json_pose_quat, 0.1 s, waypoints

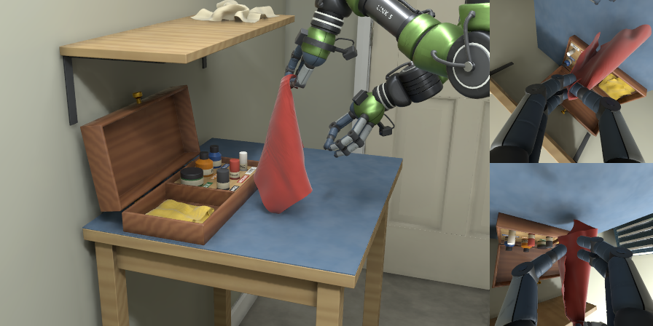R 317 -40 137, 57 48 -66, -65 76 0, 15, tips 0 -16 144, 12 17 146, -12 16 146. L 394 30 295, 50 -43 -75, -16 81 -57, 0, tips 0 3 144, 12 -2 146, -12 -2 146. Base. Camera 92 1270 559, 30 -90 -33, -95 -31 0
{"right": {"position": [0.317, -0.040, 0.137], "rotation": [0.385, -0.315, 0.856, 0.140], "gripper": 0.015, "thumb": [0.000, -0.016, 0.144], "index": [0.012, 0.017, 0.146], "middle": [-0.012, 0.016, 0.146]}, "left": {"position": [0.394, 0.030, 0.295], "rotation": [0.227, -0.156, 0.923, -0.270], "gripper": 0.000, "thumb": [0.000, 0.003, 0.144], "index": [0.012, -0.002, 0.146], "middle": [-0.012, -0.002, 0.146]}, "base": [0.000, 0.000, 0.000]}

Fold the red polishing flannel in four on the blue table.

{"right": {"position": [0.341, -0.023, 0.147], "rotation": [0.400, -0.272, 0.867, 0.123], "gripper": 0.019, "thumb": [0.000, -0.019, 0.145], "index": [0.012, 0.018, 0.146], "middle": [-0.012, 0.018, 0.147]}, "left": {"position": [0.394, 0.029, 0.295], "rotation": [0.228, -0.156, 0.922, -0.270], "thumb": [0.000, -0.021, 0.128], "index": [0.012, 0.019, 0.133], "middle": [-0.012, 0.021, 0.133]}}
